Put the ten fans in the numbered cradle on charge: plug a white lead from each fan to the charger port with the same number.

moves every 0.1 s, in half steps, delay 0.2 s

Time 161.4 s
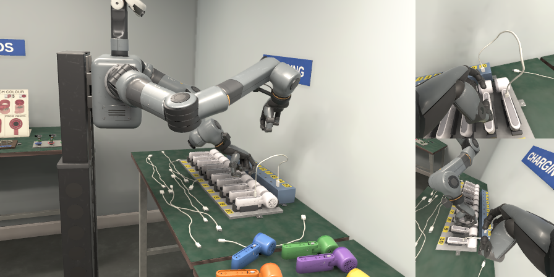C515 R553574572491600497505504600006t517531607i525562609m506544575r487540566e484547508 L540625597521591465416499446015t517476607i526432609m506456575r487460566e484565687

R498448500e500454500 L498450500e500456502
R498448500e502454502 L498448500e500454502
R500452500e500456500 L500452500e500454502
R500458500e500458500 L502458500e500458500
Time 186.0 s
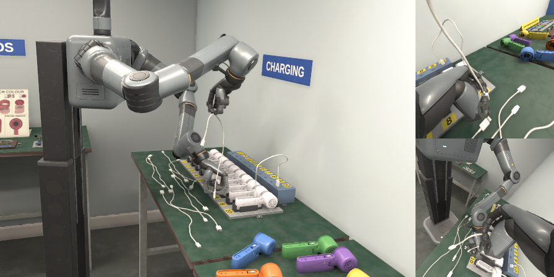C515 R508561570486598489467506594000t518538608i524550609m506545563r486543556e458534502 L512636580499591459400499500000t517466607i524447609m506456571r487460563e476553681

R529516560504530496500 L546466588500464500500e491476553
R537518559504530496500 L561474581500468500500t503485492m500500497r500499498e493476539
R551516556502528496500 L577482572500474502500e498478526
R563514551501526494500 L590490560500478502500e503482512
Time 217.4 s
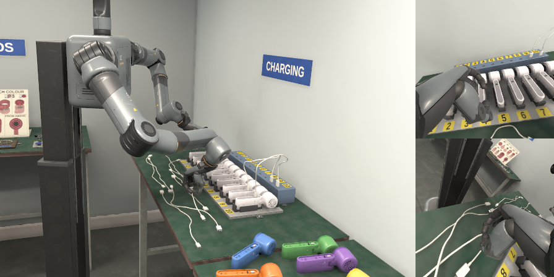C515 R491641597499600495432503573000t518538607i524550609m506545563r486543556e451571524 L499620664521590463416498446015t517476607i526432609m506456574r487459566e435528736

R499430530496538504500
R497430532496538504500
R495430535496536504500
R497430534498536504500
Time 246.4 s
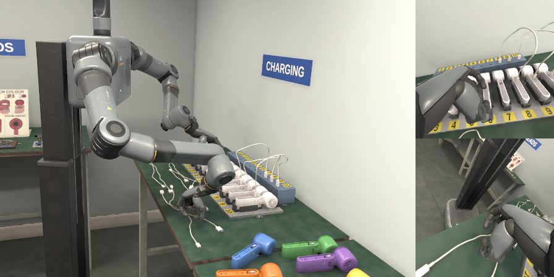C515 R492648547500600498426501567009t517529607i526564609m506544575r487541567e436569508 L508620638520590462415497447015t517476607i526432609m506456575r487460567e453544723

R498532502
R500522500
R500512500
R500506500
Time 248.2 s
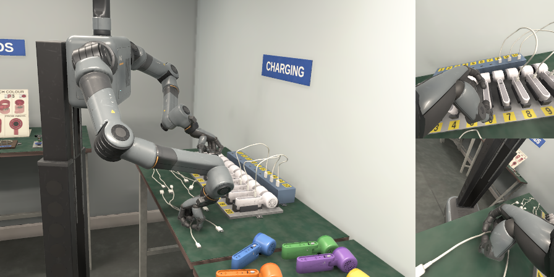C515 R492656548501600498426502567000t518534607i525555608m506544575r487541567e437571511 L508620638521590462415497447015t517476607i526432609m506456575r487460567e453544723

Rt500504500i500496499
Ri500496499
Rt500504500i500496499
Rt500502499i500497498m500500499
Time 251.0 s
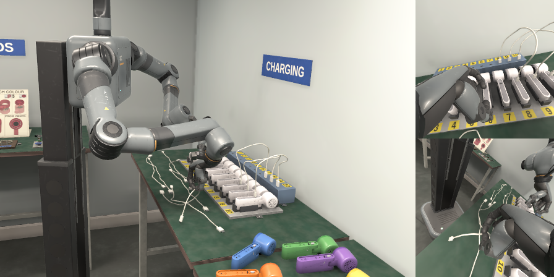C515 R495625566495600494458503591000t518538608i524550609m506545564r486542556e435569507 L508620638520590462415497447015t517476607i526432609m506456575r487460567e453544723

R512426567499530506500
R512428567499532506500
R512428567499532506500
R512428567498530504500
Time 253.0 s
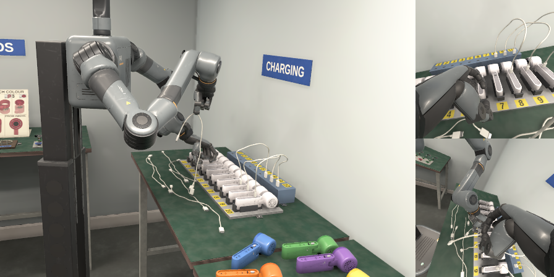C515 R493566602483599497511505599000t518538608i524550609m506545564r486542556e456562517 L500628629520590462415497447015t517476607i526432609m506456575r487460567e454555716

R500474500 L480518482
R500486502 L491508491
L498502498
R500500500
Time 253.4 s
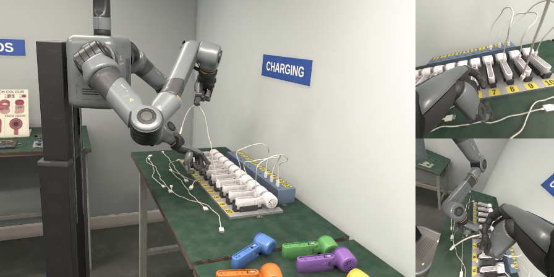C515 R493559602483599497511505599000t518538608i524550609m506545564r486542556e459560518 L494634623521590463415498447015t517476607i526432609m506456575r487460567e454561711

hold
hold
hold
hold
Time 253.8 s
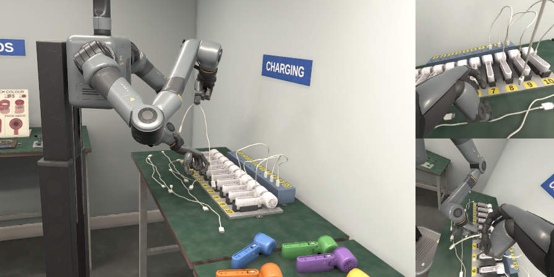C515 R493559602483599497511505599000t518538608i524550609m506545564r486542556e459560518 L494634623521590463415498447015t517476607i526432609m506456575r487460567e454561711

hold
hold
hold
L513506483498494500500
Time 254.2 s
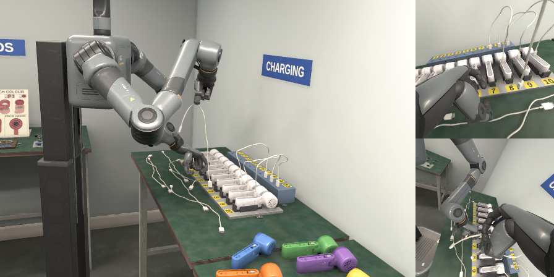C515 R493559602483599497511505599000t518538608i524550609m506545564r486542556e459560518 L494634623521590463415498447015t517476607i526432609m506456575r487460567e454561711

L529512463496488498500
L541518444496482498500
L547520438496480496500e502554428
L536518451496482496500e495546438
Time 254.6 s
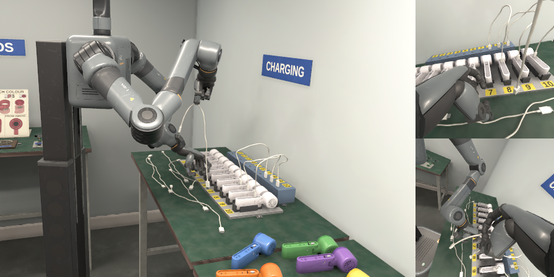C515 R492559603483599497511505599000t518538608i524550609m506545564r486542556e459560518 L497636620523590463418498443015t517476607i526432609m506456575r487460567e455564707

L521510470496488498500
L511504487
hold
L500500500
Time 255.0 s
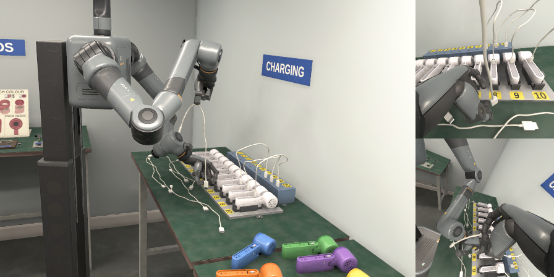C515 R493559602483599497511505599000t518538608i524550609m506545564r486542556e459560518 L506639609529588463426497433015t517476607i526432609m506456575r487460567e455572695

hold
L498500500
L489500507
L479502516498500500500e475508518
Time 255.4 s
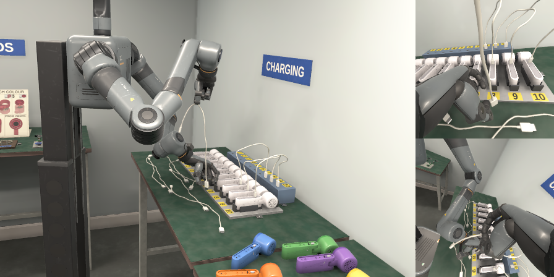C515 R493559602483599497511505599000t518538608i524550609m506545564r486542556e459560518 L506639609529588463426497433015t517476607i526432609m506456575r487460567e455573694

L473502516496498502500e464516521
L473502508494498505500e469514515
L488500495496500502500
L501500488
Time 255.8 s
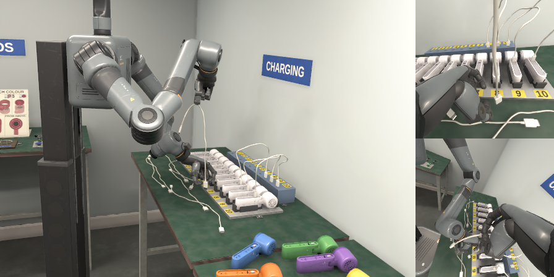C515 R493559602483599497511505599000t518538608i524550609m506545564r486542556e459560518 L502640611529588462426495433015t517476607i526432609m506456575r487460567e451574697

L505500490
hold
hold
hold
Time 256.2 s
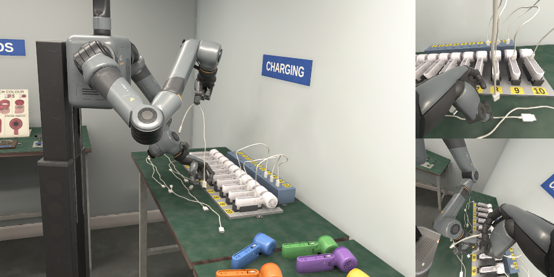C515 R493559602483599497511505599000t518538608i524550609m506545564r486542556e459560518 L501640609528588461426493433015t517476607i526432609m506456575r487460567e450575696

hold
hold
hold
hold
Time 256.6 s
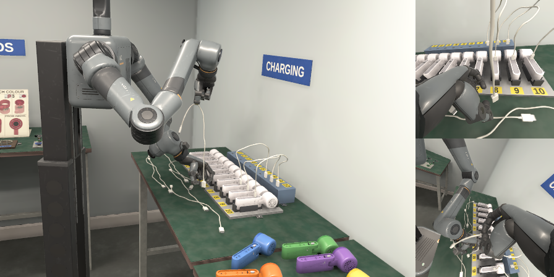C515 R493559602483599497511505599000t518538608i524550609m506545564r486542556e459560518 L501640609528587460426493433015t517476607i526432609m506456575r487460567e450575696

hold
hold
L498500502
L489498509500498500500
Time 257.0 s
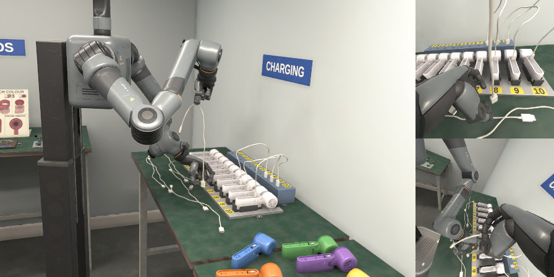C515 R493559602483599497511505599000t518538608i524550609m506545564r486542556e459560518 L501640609528588460426493433015t517476607i526432609m506456575r487460567e450575696

L479498516502496502500
L473498512504492504500
L474496506506488503500
L488496495504490504500
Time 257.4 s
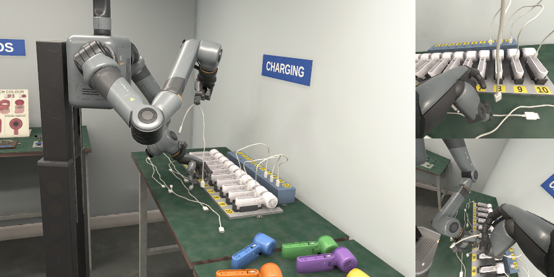C515 R493559602483599497511505599000t518538608i524550609m506545564r486542556e459560518 L498639612528588463428493430015t517476607i526432609m506456575r487460567e448576698

L501498486502494502500
L505500488
hold
hold
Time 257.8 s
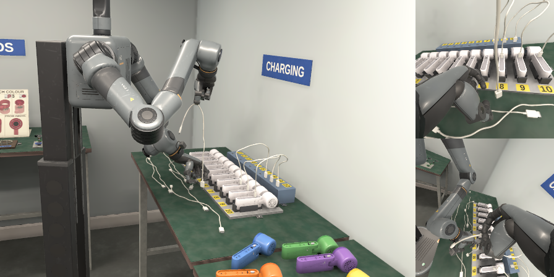C515 R493559602483599497511505599000t518538608i524550609m506545564r486542556e459560518 L496639611529590466432494427015t517476607i526432609m506456575r487460567e447578695

hold
L512496481500494502500t500495500i500505500e512502477
L523492464500488504500e518508454
L519494466500486504500e512510455
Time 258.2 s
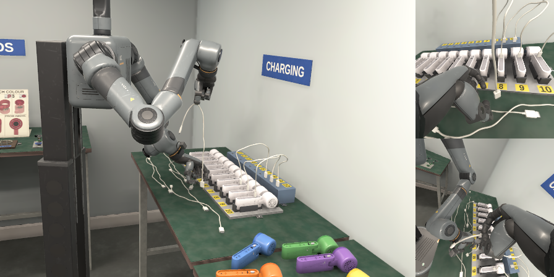C515 R492559603483599497511505599000t518538608i524550609m506545564r486542556e459560518 L497639609529590467434494426014t517475607i526433609m506456575r487460567e448578692

L510498481500488502500i500505500
L503498494500492502500t500499500i500505500
Lt500499500
L500500502t500498500i500505500
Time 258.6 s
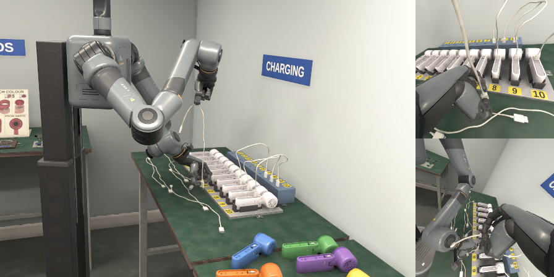C515 R493559602483599497511505599000t518538608i524550609m506545564r486542556e459560518 L500638604529590469440492420007t518471607i525438609m506456575r487460567e450580685

Lt500497500i500505500
Lt500496500i500505500
Lt500496500i500505500
Lt500496500i500505500
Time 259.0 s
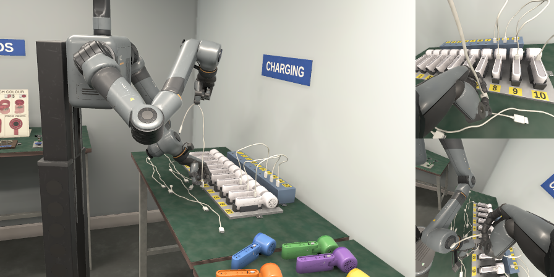C515 R493559602483599497511505599000t518538608i524550609m506545564r486542556e459560518 L500638604529591469441492420002t518468608i525444609m506456575r487460567e450580685

Lt501496498i500504497m500500499r500500499
Lt502490495i500509493m500500497r500500497
L500498502t503485491i499513489
R505506508500502500500 L502488518500506498500t502486492m500500497r500500497
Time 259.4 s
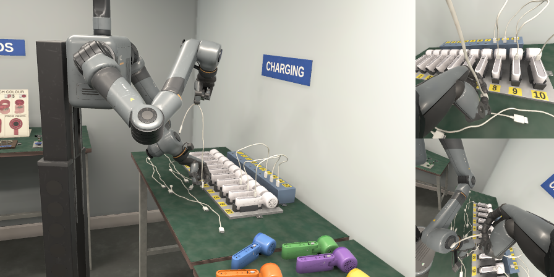C515 R493559602483599497511505599000t518538608i524550609m506545564r486542556e459560518 L500638604529591469441492420000t517466607i524447609m506456574r487460566e450580685

R512512517500504498500 L503476538502512498500t503484492i499515490m500500497r500500497
R525520532500506496500 L513464561502518498500t503485493m500500497r500500497
R538524543499506494500 L527456578502524498500m500500497r500500497e506446594
R548526546501506494500 L543458583504524498500m500500497r500500497e510434593
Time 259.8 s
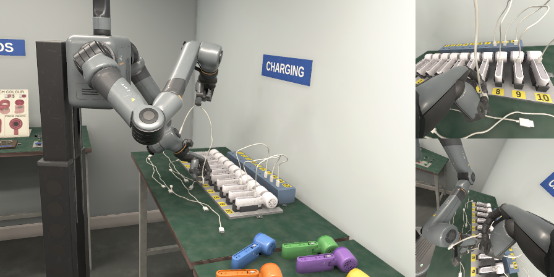C515 R495562605484599497514505599000t518538608i524550609m506545564r486542556e460560520 L502633612528591468434494425000t517465607i524447609m506456570r487459562e449577694

R556522541501506494500 L559464577504522498500e507434578
R561518535502506496500 L572472566502518498500m500500497r500499497e507442560
R565514530500504496500 L581480557502514498500e510450541
R569512528500504496500 L589488548502512498500e516460523
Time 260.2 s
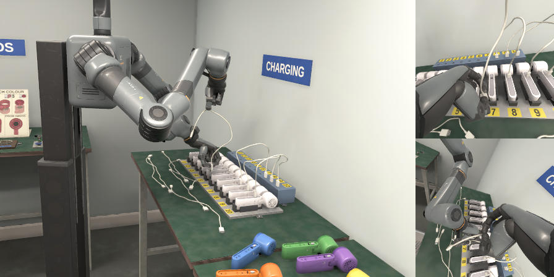C515 R507567615488599498518504598000t518538608i524550609m506545564r486542556e466560527 L513626628524591466423496437000t517465607i524447609m506456567r487459558e451563712

R569508526 L594496542500508498500m500499498r500499499e521468508
R566508524502502498500 L597500536500506498500e524478496
R564508522502502496500 L597502532500506500500e527484488
R558510519 L595506528500506500500e530488479
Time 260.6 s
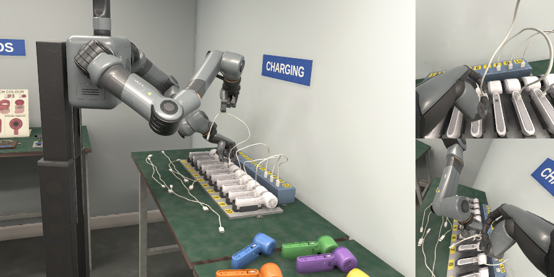C515 R522569620489599498520504598000t518538608i524550609m506545564r486542556e472556535 L533624638523591465418498442000t517465607i524447609m506455564r487458557e455556714

R550510518500502498500 L593508528502504498500e530492475
R543512514 L582512525e528498471
R535514513500502498500 L570516522500502498500e524502472
R527514510 L556520515500504500500
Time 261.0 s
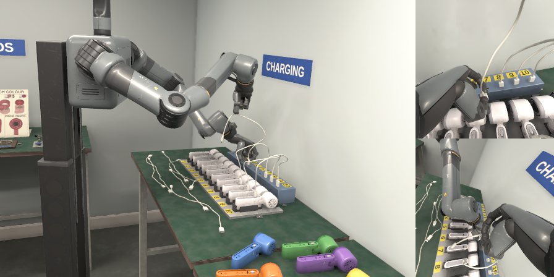C515 R532571624490599498521504598000t518538608i524550609m506545564r486542556e475553541 L551626643522591465416499445000t517465607i524447609m506455564r486458557e460554711

R519516506 L541522512
R508512501 L523518506
R502510500 L510516501500500498500
L502508500
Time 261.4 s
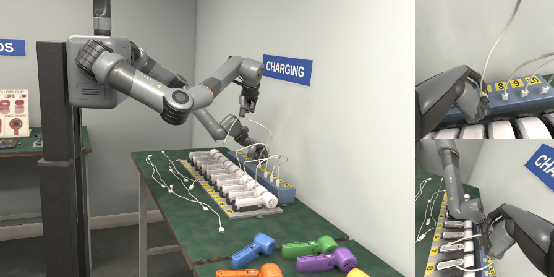C515 R538574626491600498522504598000t518538608i524550609m506545564r486542556e477551545 L563630646521591464415498447000t517465607i524447609m506455564r486458557e465554705

hold
hold
hold
hold
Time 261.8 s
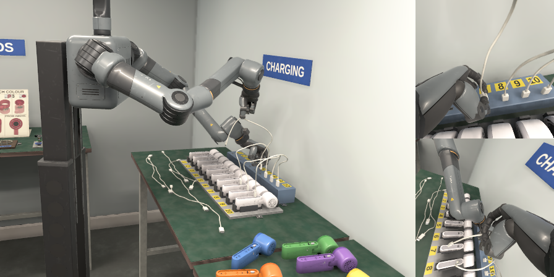C515 R538575626491600498522504598000t518538608i524550609m506545564r486542556e477551545 L563632646521591464415499447000t517465607i524447609m506455564r486458557e465556703

hold
L500506500
L500512502500498502500
L500512502
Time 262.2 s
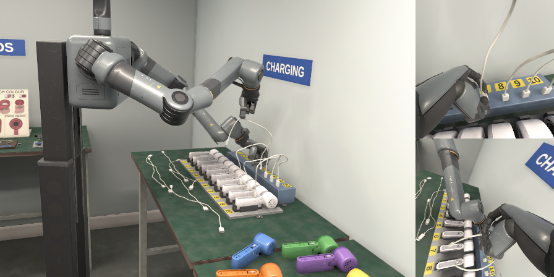C515 R538575626491600498522504598000t518538608i524550609m506545564r486542556e477551545 L563632647521591464415499447000t517465607i524447609m506455564r486458557e465556703

L500508500
L500508498
L500508500
L500510502
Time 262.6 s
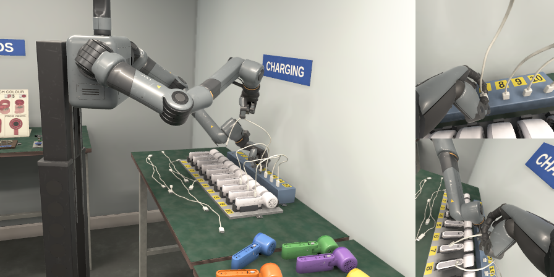C515 R538575626491600498522504598000t518538608i524550609m506545564r486542556e477551545 L563634647521591464416498446000t517465607i524447609m506455564r486458557e465557702

L498512502
L498510502
L498508502
hold
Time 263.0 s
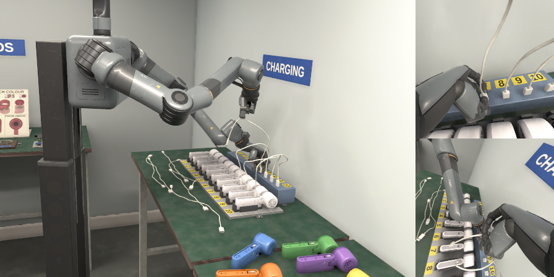C515 R538575626491600498522504598000t518538608i524550609m506545564r486542556e477551545 L564636647521591464416498446000t517465607i524447609m506455564r486458557e465558701

hold
L498514502
L498520502
L496522504
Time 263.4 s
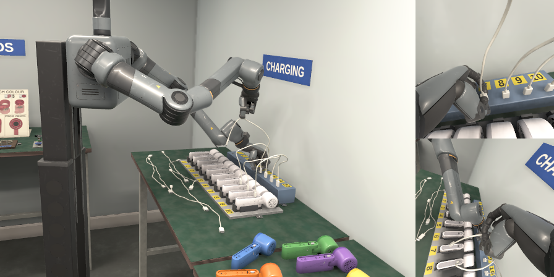C515 R538575626491600498522504598000t518538608i524550609m506545564r486542556e477551545 L564636647521591464416498446000t517465607i524447609m506455564r486458557e465558701

L496520504
L496522504500500502500
L497524506
hold
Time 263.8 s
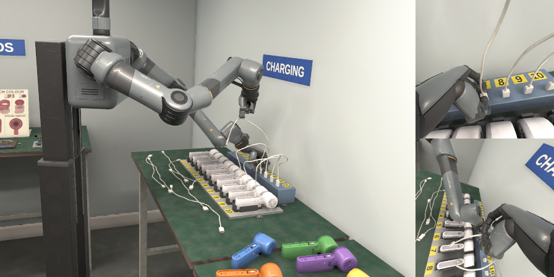C515 R538575626491600498522503598000t518538608i524550609m506545564r486542556e477551545 L564637647522591464416499446000t517466607i524447609m506455564r486458557e465559700

hold
L496518502
L498512500
L498510500
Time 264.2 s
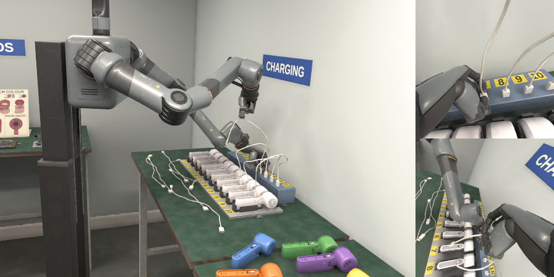C515 R538575625491600498522503598000t518538608i524550609m506545564r486542556e477551545 L564637647522591463415499447000t517466607i524447609m506455564r486458557e465559700

hold
hold
L498506500t502488495i499511493e502494500
L498502500t501496499i500504498
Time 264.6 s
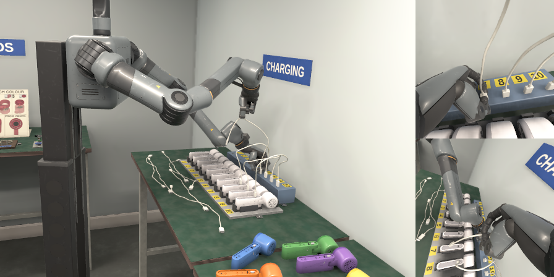C515 R538575626491600498522504598000t518538608i524550609m506545564r486542556e477552545 L564637647521591464416498446000t517466607i524447609m506455564r486458557e465559700

L500500500t500501500i500499500
L498498502t500502500
L493488517t500502500i500498500
R500502502 L485474531t500503500i500498500
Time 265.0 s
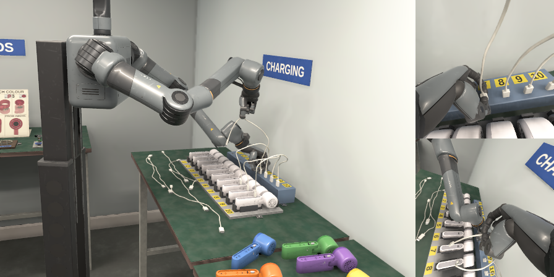C515 R538575626491600498522504598000t518538608i524550609m506545564r486542556e477551545 L563637647521591464416498446000t517467607i525446609m506455564r486458557e465558701

R500508504 L461458534500502500500t500506500i501493500m500500502r500501502
R501516508 L434452522498506500500t500510501i501487500m500501505r500501505
R503530512 L414456502498508500500t500508501m500500506r500502506e460468566
R505542516 L406460480500510500500t500503500m500500506r500501506e463470553
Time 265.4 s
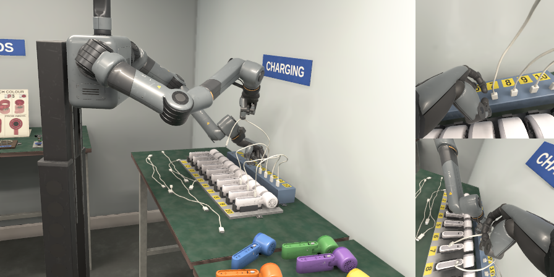C515 R539577627491600498522504598000t518538608i524550609m506545564r486542556e477552546 L555629653520591463415498448009t517473607i525439609m506455566r487459558e459553712

R508550517 L407464466500510502500m500500506r500501505e465478541
R507550515 L410468456498512504500r500500504e473482531
R505542514 L421474447499514508500m500501503e489486515
R503534514 L435480441499514512500e504490502
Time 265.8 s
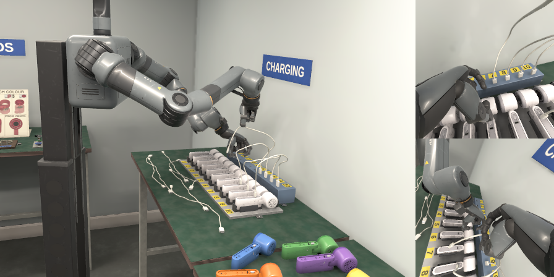C515 R540587630491600498522504598000t518538608i524550609m506545564r486542556e476554549 L536621647517591462411497454015t517476607i526432609m506456573r487460565e452548722

R503524510 L459486447499512512500m500500501e513496493
R502514504 L478494460499508510500e515498491
R502506502 L492498479
L497500492500502502500
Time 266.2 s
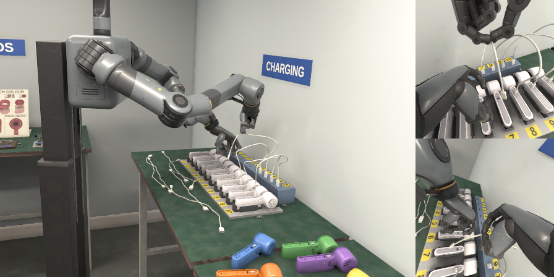C515 R541592632491600498522504598000t518538608i524550609m506545564r486542556e476555552 L525618636507591460408490461015t517476607i526432609m506456575r487460566e454547721

R500500500 L500500500
hold
hold
hold
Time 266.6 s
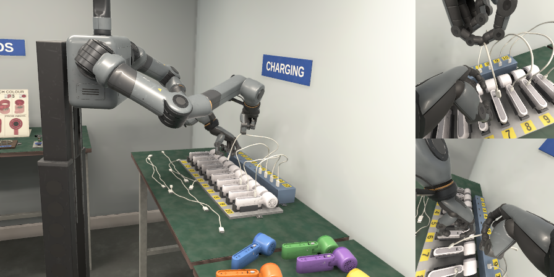C515 R541593632491600498522504598000t518538608i524550609m506545564r486542556e476555552 L525618636506592460408489462015t517476607i526432609m506456575r487460566e454547721

L504500478494506501500t500495500i500505500
L506500457488514501500
L507500463486518501500i499505500
L506500481486516503500i500505500
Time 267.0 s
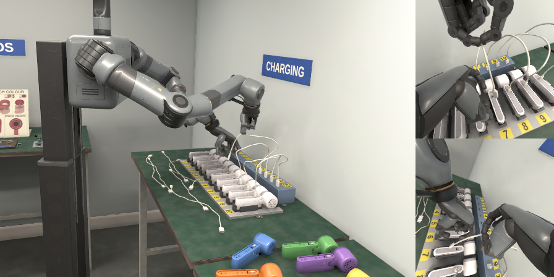C515 R541593632491600498522504598000t518538608i524550609m506545564r486542556e476555552 L526618631503590456406487467010t517473607i526435609m506456575r487460566e455548719

L501500494t500499500i500505500
L500500498496502500500t500498500i500505500
Lt500497500i500505500
Lt500497500i500505500
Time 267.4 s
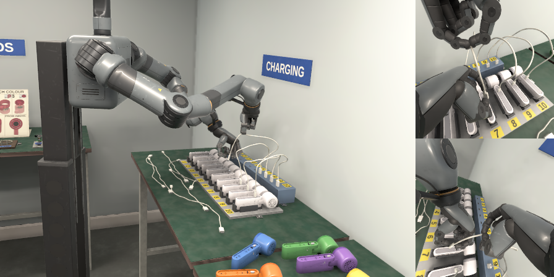C515 R541593632491600498522504598000t518538608i524550609m506545564r486542556e476555552 L526618628498587450404484475006t517470607i525440609m506456575r487460566e455547719

Lt500496500i500505500
Lt500496500i500505500
Lt500496500
Lt500498499i500503498
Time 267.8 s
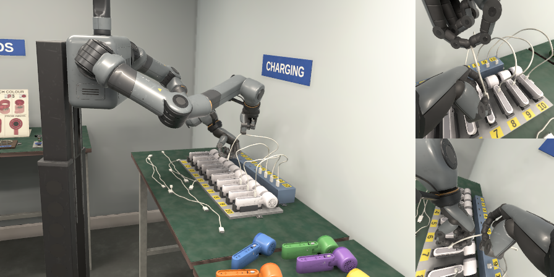C515 R541593632491600498522504598000t518538608i524550609m506545564r486542556e476555552 L526618628499587450404484475000t517467608i524447610m506456575r487460566e455548719

Lt501493496i499507495m500500497r500500498
Lt502489493i499511491r500500497
Rt501512493i499490492m500500502r500500502 Lt502487493i499512492m500500497
R500498498t500502497i500502497m500499507r500499505 L502500502t502486494i499513492m500500497r500500497
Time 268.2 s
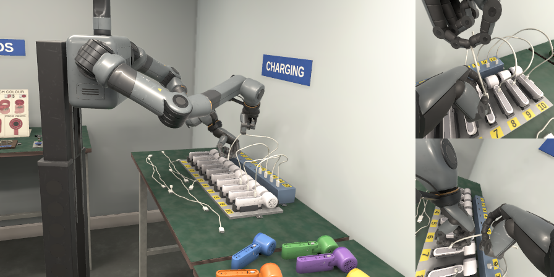C515 R541593632491600498522504598000t518538608i524550609m506545564r486542556e476555552 L526618628499587450404484475000t517466607i524448609m506456573r487460565e455548719

R501488490t499494500i501511500m500499507r500499507 L506506503502494498500m500500497r500500497
R502474478t499492500i501512500m500500506 L510516505506488495500m500500497
R501456460t500491501i501510501m500500506r500499505 L515528507507480491500t503487493m500500497r500500497
R495442444t500496501i500504501r500499504 L519536508509474489500e502538474
